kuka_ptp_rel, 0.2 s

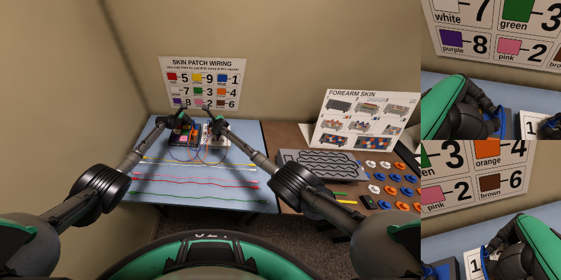R joints 43 1 -47 50 -9 -42 107, 664 0 64, 39 49 -78, 77 -63 -1, 0, tips 14 36 124, 16 57 126, 7 45 63, -10 43 56, -22 42 51. L joints 40 11 -29 49 37 -32 42, 673 99 64, 20 -62 -76, -94 -34 3, 0, tips 14 -36 124, 16 -57 126, 6 -45 63, -10 -43 56, -22 -42 51. Torso joints 364. Base. Head 0 49. Camera 88 0 618, 64 0 -77, 0 -100 0

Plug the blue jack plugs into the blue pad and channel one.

R: PTP_REL {A1 0.07, A2 -0.09, A3 0.00, A4 -0.22, A5 -0.02, A6 0.10, A7 0.02}
R: SET_thumb({thumb_x 0.9, thumb_y 4.1, thumb_z -2.0})
R: SET_index({index_x 1.0, index_y -3.3, index_z -2.2})
L: PTP_REL {A1 0.07, A2 -0.07, A3 -0.01, A4 -0.21, A5 0.07, A6 0.09, A7 -0.10}
L: GRIP(0.2)
L: SET_thumb({thumb_x 0.4, thumb_y -4.1, thumb_z -3.0})
L: SET_index({index_x 0.9, index_y 3.4, index_z -2.5})
